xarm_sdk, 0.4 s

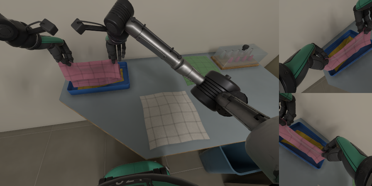R 550 34 170, -1 8 -100, 99 15 0, 0, tips 16 42 125, 25 52 126, 5 50 126, -13 47 122, -28 49 109. L 546 216 172, -1 -9 -100, -99 14 0, 0, tips 16 -45 122, 20 -58 125, 4 -54 124, -12 -52 122, -28 -54 109. Base. Head -9 46. Camera 131 -12 471, 60 -10 -80, -15 -99 2
right.set_servo_cartesian([550.3, 33.7, 169.6, 179.9, -4.5, 98.4])
right.set_gripper_position(0)
right.move_thumb(16.4, 41.9, 124.9)
right.move_index(25.1, 51.6, 126.1)
right.move_middle(4.8, 50.0, 126.0)
right.move_ring(-12.7, 47.4, 121.9)
right.move_little(-27.8, 48.7, 108.8)
left.set_servo_cartesian([545.7, 215.7, 172.2, -179.8, -5.1, -98.1])
left.set_gripper_position(0)
left.move_thumb(16.0, -45.0, 121.6)
left.move_index(20.5, -58.1, 125.4)
left.move_middle(3.6, -54.2, 123.8)
left.move_ring(-12.5, -51.7, 121.6)
left.move_little(-27.7, -53.6, 109.4)
base.move(0.0, 0.0, 0.0)
head.move(-8.6, 45.9)

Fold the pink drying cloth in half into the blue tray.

right.set_servo_cartesian([550.4, 32.8, 167.2, 179.9, -4.5, 98.3])
right.set_gripper_position(1)
right.move_thumb(18.1, 70.1, 111.9)
right.move_index(19.2, 35.1, 118.9)
right.move_middle(4.3, 42.6, 121.7)
right.move_little(-27.6, 48.6, 108.8)
left.set_servo_cartesian([545.9, 215.6, 169.9, -179.8, -5.1, -98.1])
left.set_gripper_position(4)
left.move_thumb(18.2, -62.1, 113.6)
left.move_index(19.9, -44.3, 120.2)
left.move_middle(4.0, -50.2, 121.9)
left.move_ring(-12.5, -51.6, 121.6)
left.move_little(-27.6, -53.6, 109.4)
head.move(-8.7, 45.9)
